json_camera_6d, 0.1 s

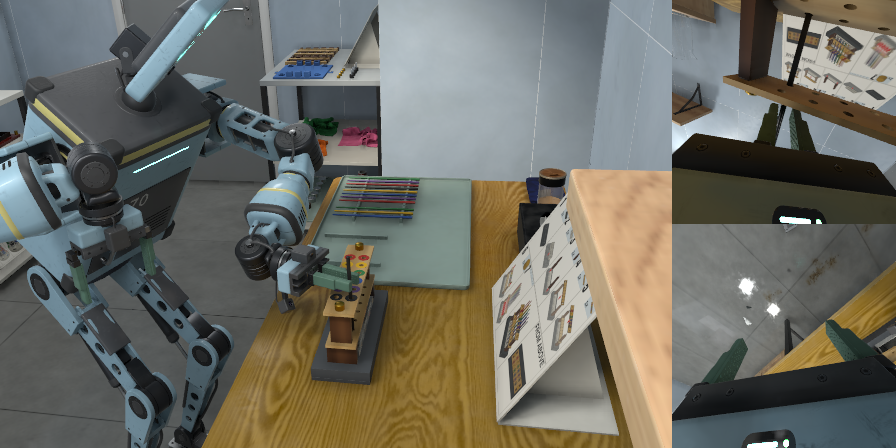R -372 98 1127, 5 89 44, 71 -35 61, 110. L 23 104 1195, 86 19 -47, 50 -41 76, 18. Base. Camera 804, -5 -89 -45
{"right": {"position": [-0.372, 0.098, 1.127], "rotation": [-0.702, -0.283, 0.654, 0.710, -0.348, 0.612], "gripper": 0.110}, "left": {"position": [0.023, 0.104, 1.195], "rotation": [0.047, 0.894, 0.446, 0.504, -0.407, 0.762], "gripper": 0.018}, "base": [0.000, 0.000, 0.000]}

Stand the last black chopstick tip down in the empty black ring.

{"right": {"position": [-0.372, 0.098, 1.127], "rotation": [-0.702, -0.283, 0.654, 0.710, -0.348, 0.612], "gripper": 0.110}, "left": {"position": [0.008, 0.096, 1.210], "rotation": [0.031, 0.891, 0.453, 0.500, -0.406, 0.765], "gripper": 0.018}, "base": [0.000, 0.000, 0.000]}
